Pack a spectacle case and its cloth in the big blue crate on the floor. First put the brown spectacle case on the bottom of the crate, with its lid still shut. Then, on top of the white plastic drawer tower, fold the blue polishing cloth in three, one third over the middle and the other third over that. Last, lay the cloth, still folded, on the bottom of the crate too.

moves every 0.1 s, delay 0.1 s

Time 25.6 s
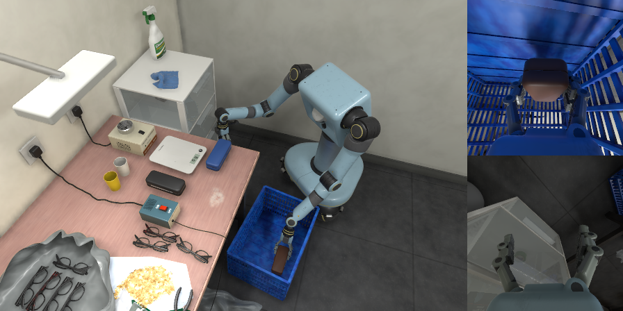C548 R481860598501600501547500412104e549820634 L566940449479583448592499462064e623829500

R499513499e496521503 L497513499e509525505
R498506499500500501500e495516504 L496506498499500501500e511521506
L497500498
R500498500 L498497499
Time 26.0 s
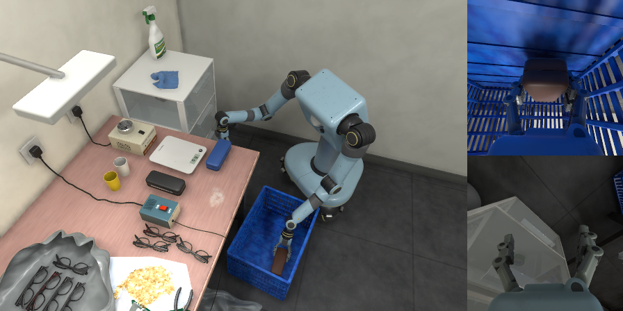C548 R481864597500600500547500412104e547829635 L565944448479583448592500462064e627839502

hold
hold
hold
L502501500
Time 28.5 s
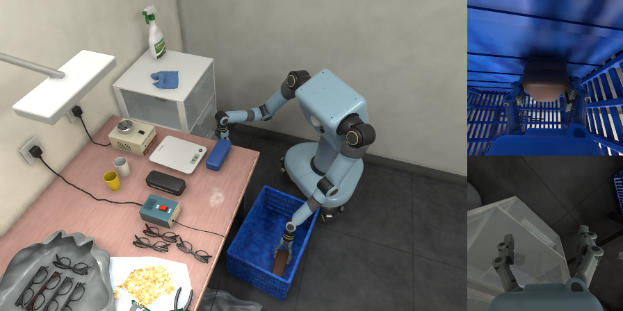C548 R481864598500600500547500412104e547829635 L567950447479583448592500462064e621838498

hold
hold
hold
hold
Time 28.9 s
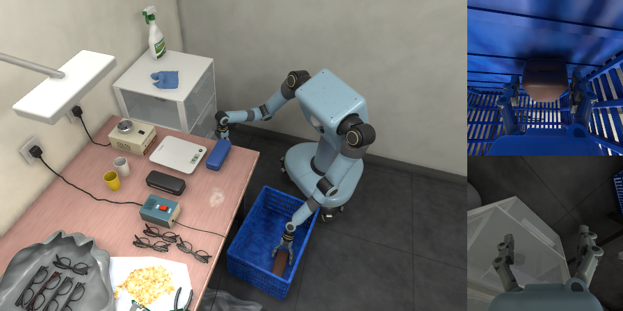C548 R481864597500600500547500412104e547829635 L567950447479583448592500462088e620838498

L501499500
L500495500
L500488500
L500476500
L500467500501500500500
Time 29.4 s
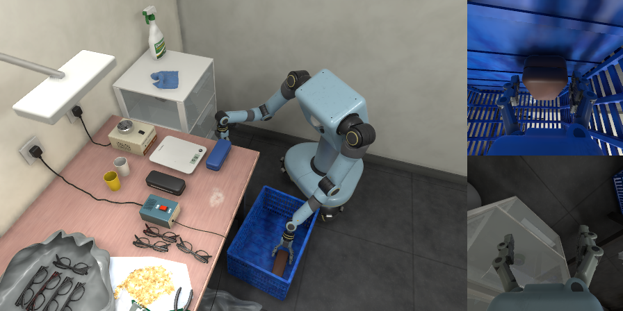C548 R481864597500600500547500412104e547829635 L567948447479583448592500462088e624839500

L498463501504501499500
L496465501507502498500
L496474501506502498500
L497484501505502498500
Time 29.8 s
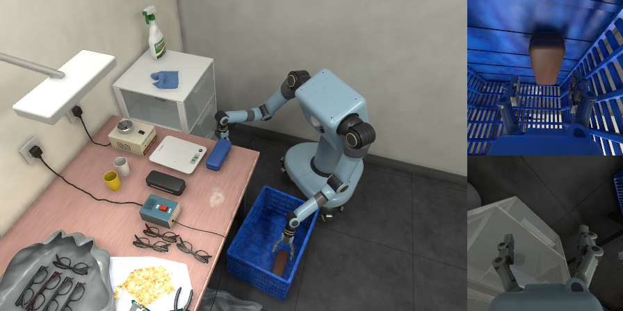C548 R481864597500600500547500412104e547829635 L566933448480586453592500461088e637841506

L498493501
L499497500
hold
hold
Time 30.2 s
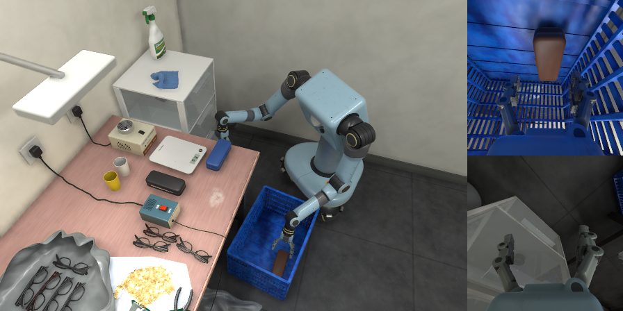C548 R481864597500600500547500412104e547829635 L566929448481588457591500459088e639841505

R500499500
R500497500 L499497499
R500493500e500495499 L499494499e499495500
R499490500e501490499 L499490499e499490499
R499487500e502487498 L499487500e499486500
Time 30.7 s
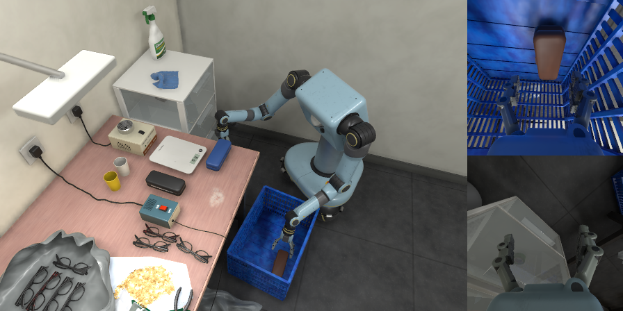C548 R480862597500600500547500412104e547828635 L565927448480588457591500459088e639840505

R500485500500500500500e502484498 L499485500e499484500
R500481500e503481498 L499481500e499481500
R500478500500500501500e503479498 L500478500e500479500
R500476500e502478498 L500476500500500501500e502478501
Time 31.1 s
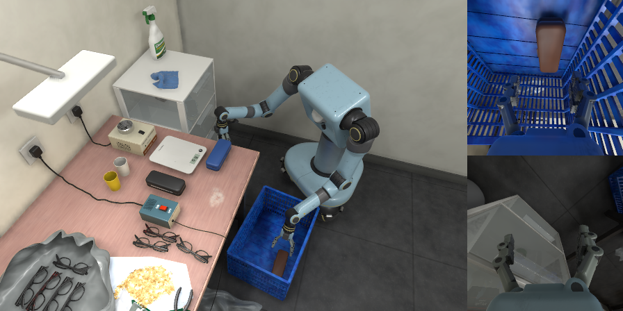C548 R480855597500600500547500412104e547821634 L564919447480588457591501459088e638833505

R501473500e501477498 L500473500e503478501
R501474500e501477497 L500475500e501478501
R500478500e502477497 L500478500e499478500
R500481499e502478497 L500481500e498478499
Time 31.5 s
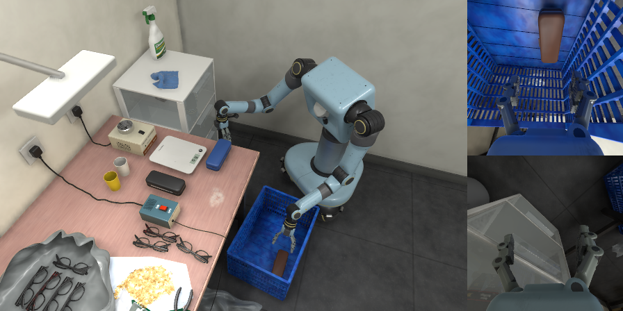C548 R480844597499600500547501412104e548811633 L564908447479588457591501459088e639824505

R500480500e502478497 L500480500e498478499
R500479500e502477498 L500479500e499478500
R500478500e502477498 L501479500e499478500
R501478500e502477498 L501479500e499478500
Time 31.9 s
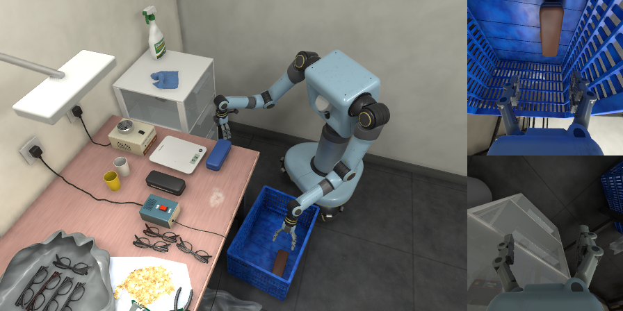C548 R480835597499600500547501412104e549802631 L564899447479588457591501459088e639814505

R501480500e502477498 L500479500e499477500
R500479500e502477498 L500479500e499477500
R500479500e502477499 L500479500e499478500
R500479500e502477499 L500480500e499478500
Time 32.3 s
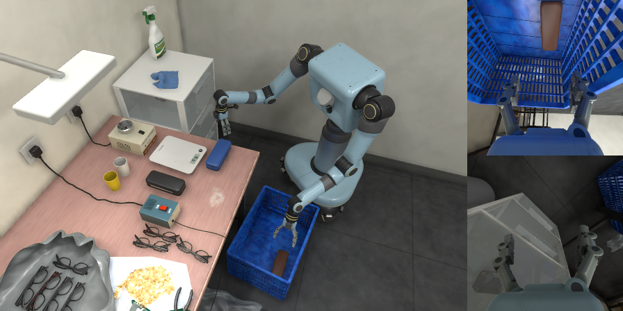C548 R480825597499600500547501412104e550792630 L564890447479588457591501459088e638804505

R500481500e502478499 L500480500e498478500
R500480500e502478499 L500480500e498478500
R501480501e502478499 L501480500e499478500
R501478500e502477499 L500478500e499478500
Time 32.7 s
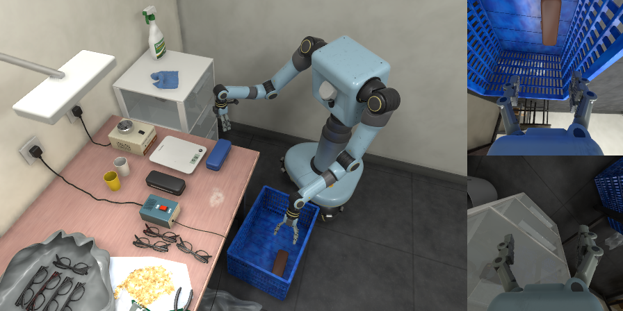C548 R480817597499600500547501412104e550782629 L564882447480588457591501459088e638795505

R500479500e502477499 L500479500e499477500
R500480500e502477499 L501480501e498477500
R501479500e501477499 L501479500e499477500
R501478500e501477499 L500479500e499477500
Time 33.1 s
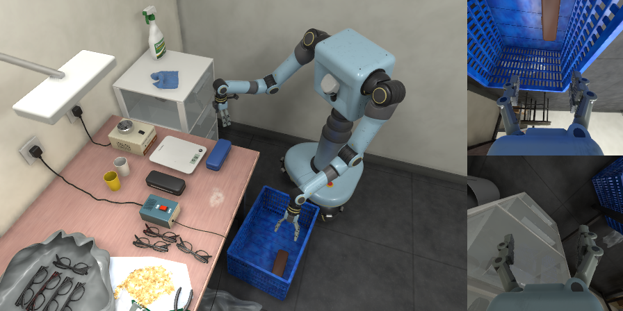C548 R480808597499600500547501412104e551772629 L564873447480588457591501459088e637785505

R501480500e501477499 L500480500e498477499
R500480500e501477499 L500479501e499477500
R500479501e501477499 L501479501e499477500
R500479501e501477499 L501479500e498477500
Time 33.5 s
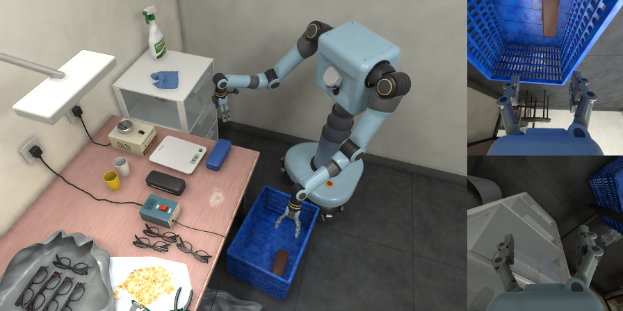C548 R480799597499600500547500412104e552762628 L565864447480588457591501459088e637775504

R500479500e501477499 L501479500e498477499
R500478500e501476498 L501479500500500499500e498477499
R501479500e501477499 L501480500e498477499
R501480500e501478499 L500480500e498477499
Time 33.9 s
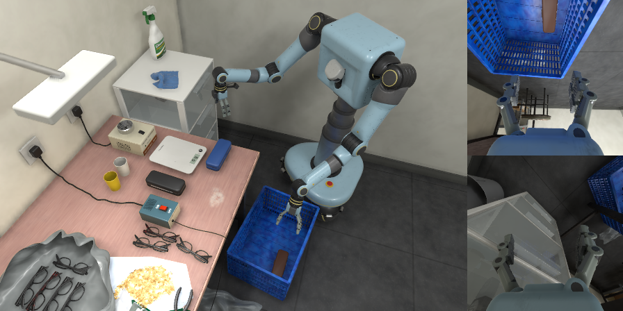C548 R480790597499600500547501412104e552752627 L565855447480588457591501459088e637765504

R501481500e501478499 L500480501e498477499
R501480500500500499500e501477498 L500480501e499477499
R501480500e500477498 L501480500e499477499
R500479500e501477499 L500479500e499477499
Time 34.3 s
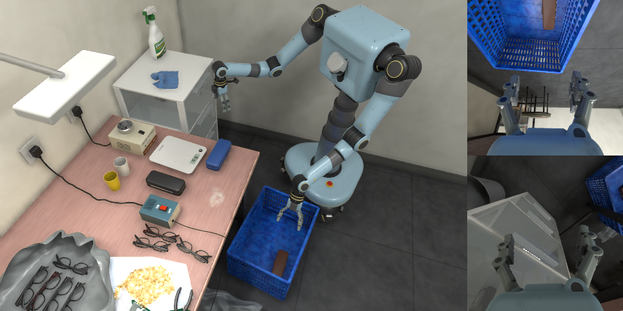C548 R480782597500600500547500412104e553742627 L565846448480588457591501459088e636755504

R500479500e501477499 L501479500e499477499
R500479500e501477499 L501479500e499477500
R501480500e501478499 L501480500e498477499
R501483501e502479500 L501483501e496476498
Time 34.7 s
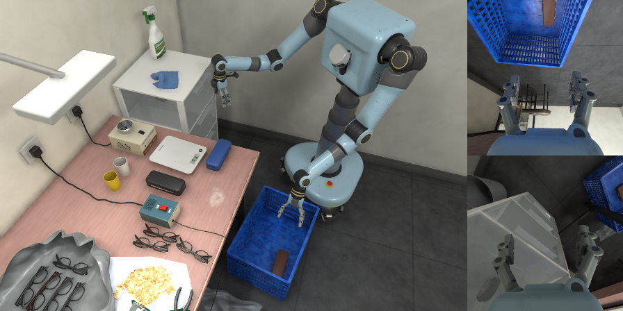C548 R480773597500600500547500412104e553732626 L565838448480588457591501459088e635745504

R500486501e502479499 L500486501e493475497
R500489500e501484499 L500489500e495482497
R501492500e501491499 L501492500e499491499
Le501497500
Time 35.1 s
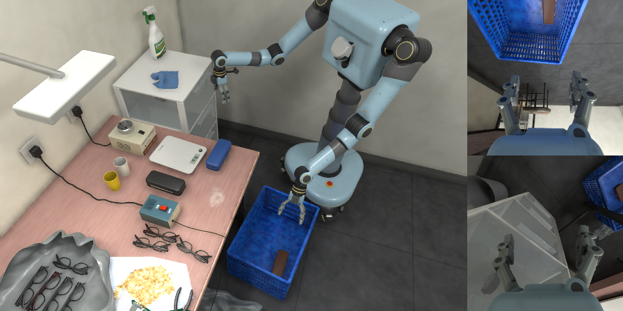C548 R480768597500600500547500412104e554723626 L565832448480588457591500459088e633735503

hold
hold
hold
hold
R497491500499501503497
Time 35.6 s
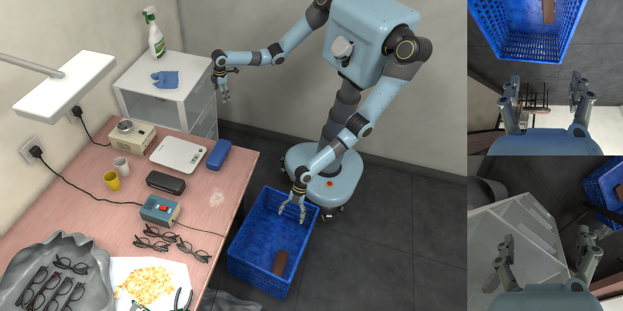C548 R481767597500600500547500412104e554722626 L566832448480588457591501459088e633734503

R494483499497501506490
R491472499495502511500
R488463499494503515492
R486459498493504516500
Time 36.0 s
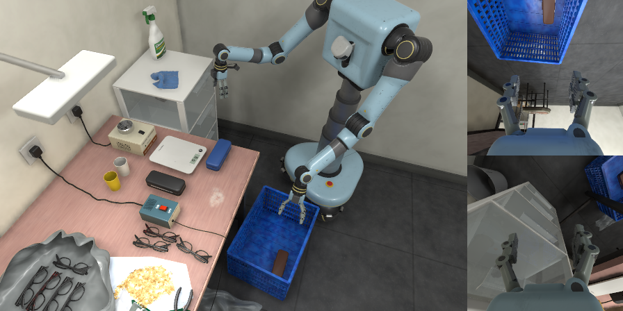C548 R477758597488599495544501410092e555723629 L565832448480588457591501459088e633734503

R485459498492504516492
R486459498492503516500
R485459498493503516492
R481458499493503517500
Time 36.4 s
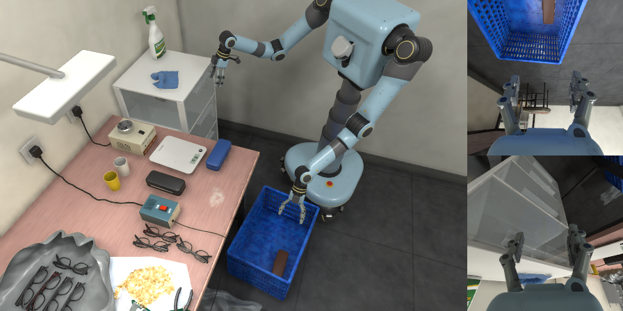C548 R472741596464592486539501408077e556723637 L566832448480588457591501459088e633734503

R481463498493503516491
R477469498493503513500
R470476498493504509489
R460486497492505504500
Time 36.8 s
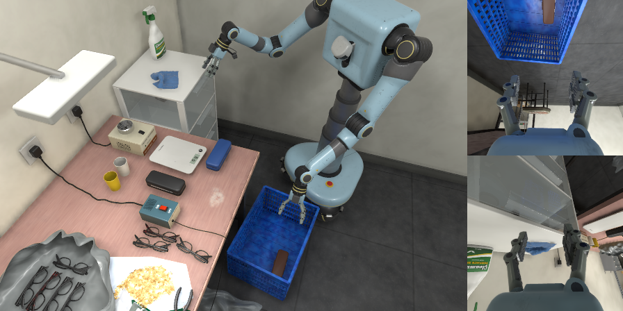C548 R462726595445581479534499406064e554721641 L566832448480588457591501459088e633734503

R453494497492505500488
R450498496493504499500
R449500496493504499488
R449501497493504498500
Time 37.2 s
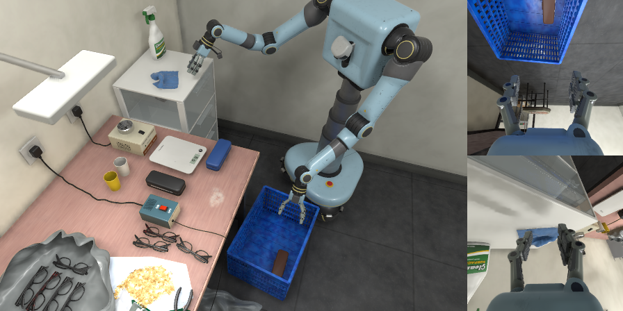C548 R442723594443578474528488405046e544712635 L565832448480588457591500459088e633734503

R451502497493505498494
R460506496495504499500
R470511497497502500500
R481515497
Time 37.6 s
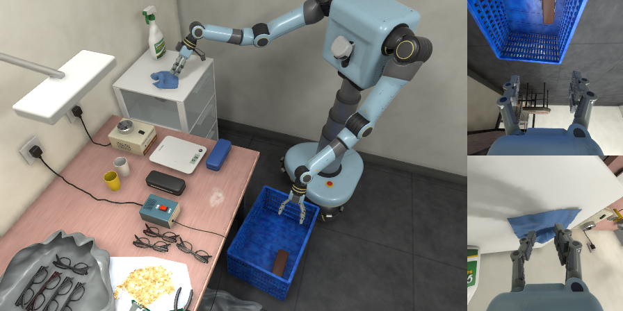C548 R422726593444578470522479405036e532696625 L565832448480588457591500459088e633734503

R490514498
R496509499
hold
hold
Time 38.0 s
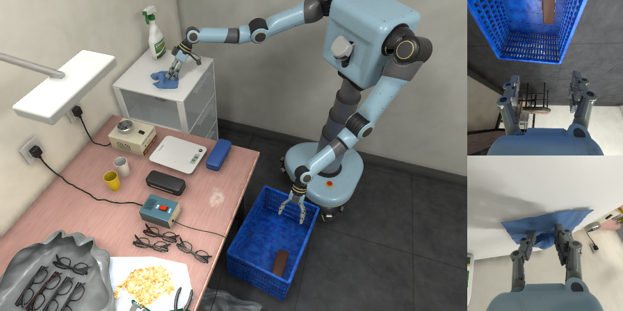C548 R418730592444577470522478405036e529688621 L565832448480588457591500459088e633734503

hold
hold
R501502500
R500504500
R500504500
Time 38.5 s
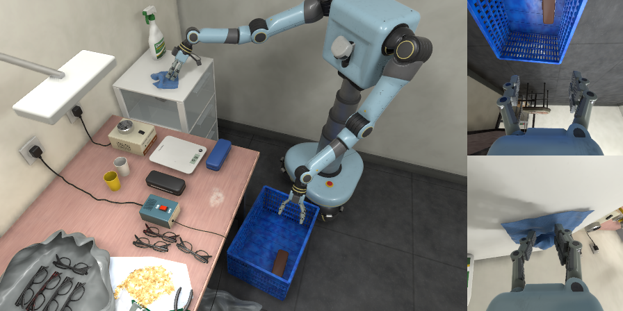C548 R418731592444577470522479405036e529688621 L565832448480588457591501459088e633734503

R500503500
R501504500
R500500500
hold
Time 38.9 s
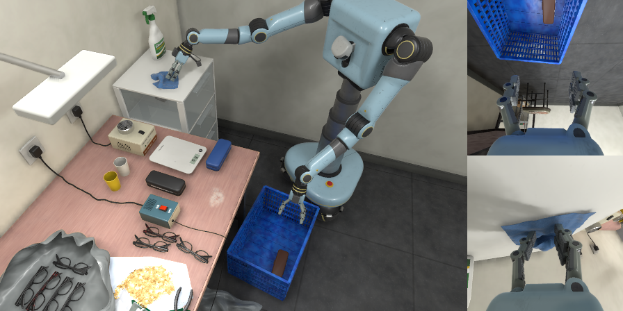C548 R418732592443577470522479405036e529688621 L566832448480588457591501459088e633734503

hold
R501500500
hold
hold
R504501506501502498500
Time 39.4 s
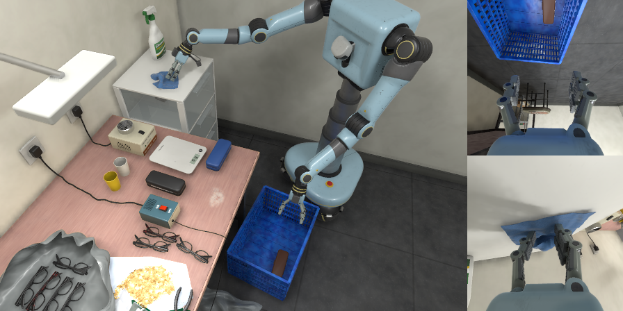C548 R418732592444577470522479405036e529688621 L565832448480588457591501459088e633734503

R509503513502504496500
R514503523503506493500
R518503531505508490500
R520503534505509488500
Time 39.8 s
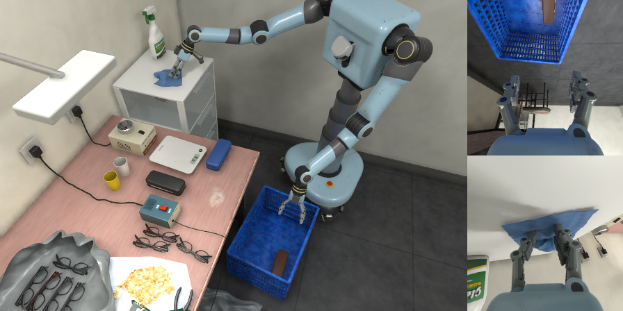C548 R422732599448582477514481403035e530691623 L566832448480588457591501459088e633734503

R521502534504508488500
R522502534504508489500
R522502533504508489500
R524502532503508488500
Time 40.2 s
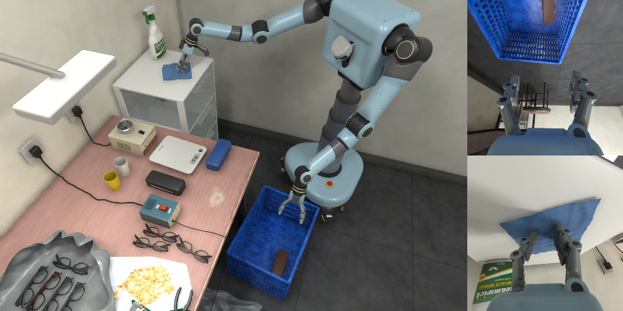C548 R431733613459591488499486401035e532694630 L565832448480588457591501459088e633734503

R526502530503508487500
R529502526503508487500
R533502521503507486500
R537502513503504485500
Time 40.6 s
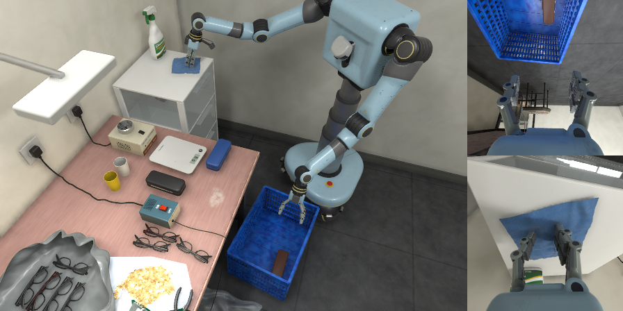C548 R442733625475597496486492401036e533696636 L565832448480588457591501459088e633734503

R537502506502502485500
R531502501502501488500
R523502498501500491500
R513501498
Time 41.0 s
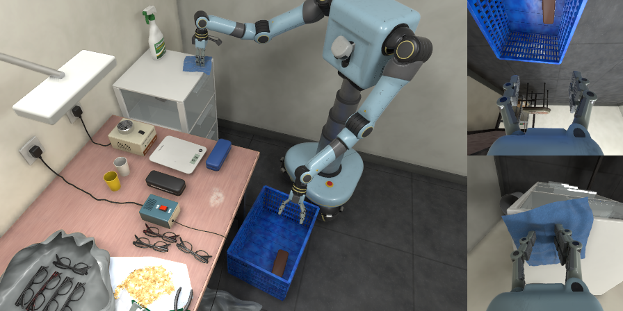C548 R456734627493600499482498402036e535699640 L566832448480588457591501459088e633734503

R505501499500500498500
hold
hold
R500502500501502497500
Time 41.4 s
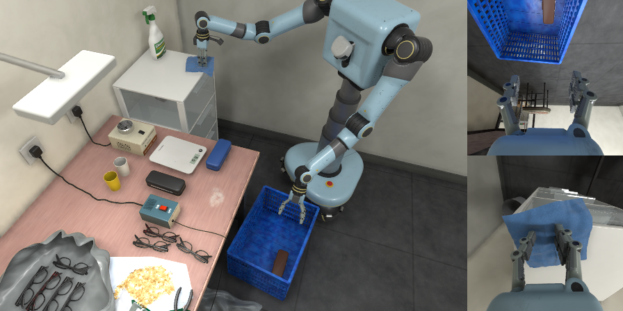C548 R458734626496600499482499402036e536700640 L565832448480588457591501459088e633734503

R500503500501504495500
R500503500501508496500
R500503501501513499500
R500503502501516500500
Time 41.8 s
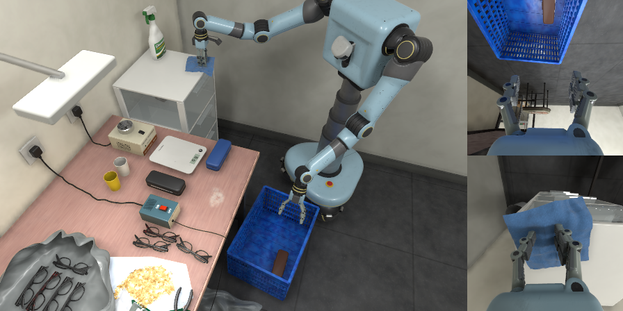C548 R458734626501600500473500404036e534697638 L566832448480588457591501459088e633734503

R500503502500516500500
R499503501500514500500
R499503501501511500500
R500503501501506499500
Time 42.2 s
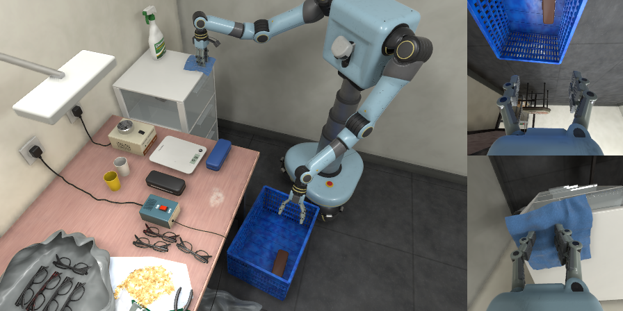C548 R458734627500600500453500412036e534697638 L566832448480588457591501459088e633734503

hold
hold
R500503501500502500500
R500503501500503500500
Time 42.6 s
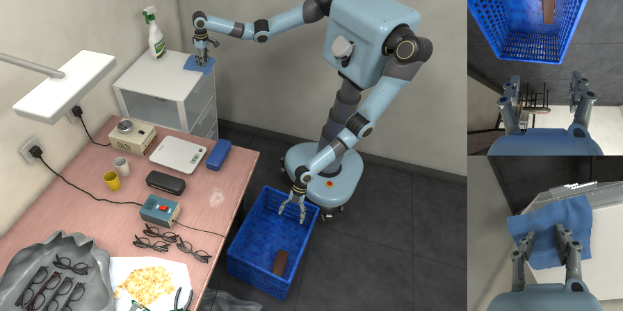C548 R458734626501600500450500413036e534697638 L566832448480588457591501459088e633734503

R500503501501504499500
R500502501501504499500
R500499501
R500495501500501500500
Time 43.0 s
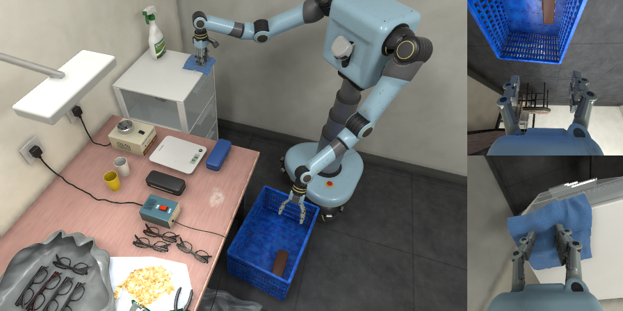C548 R458734627501600500446500416036e534697638 L566832448480588457591501459088e633734503

R500491501
R501489501500499501500
R501492500501493501500
R500495500500483500500
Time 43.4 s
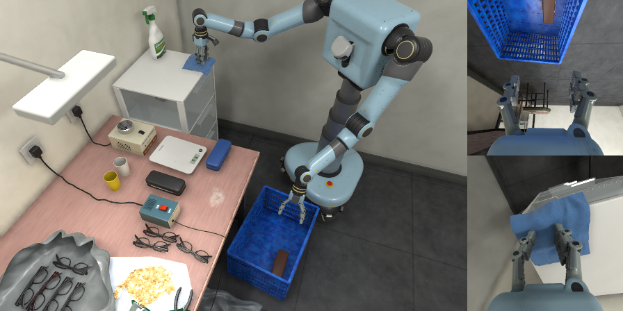C548 R458731627500600500447500415036e533696638 L565832448480588457591501459088e633734503

R500498500500468499500
R500499500500455500500
R500500500500449500500
R500499500500448500500
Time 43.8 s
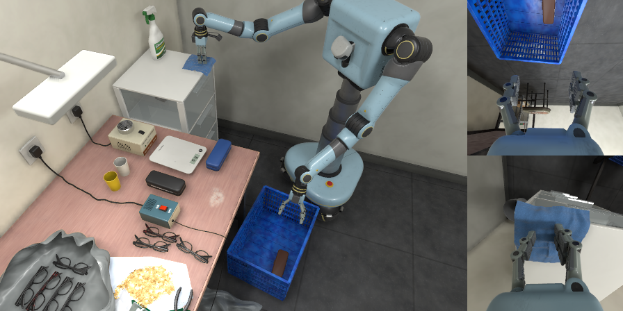C548 R458730627500600500498500400036e533696638 L566832448480588457591500459088e633734503

R500499500500448500500
R501500500500450500500
R501500501500462500500
R501499500501475500503
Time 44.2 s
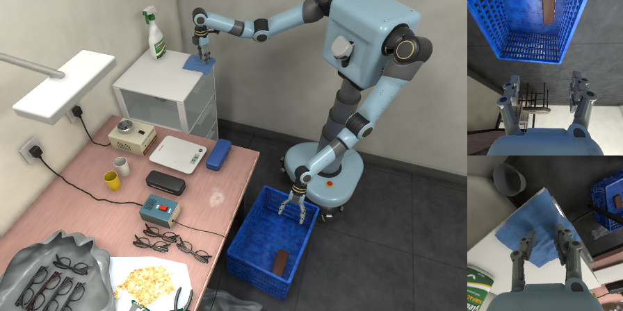C548 R458730627500600500566500425036e533696638 L565832448480588457591501459088e633734503

R502497499503485503500
R504496497504491508505
R507494496506492511500
R509493496507491513504
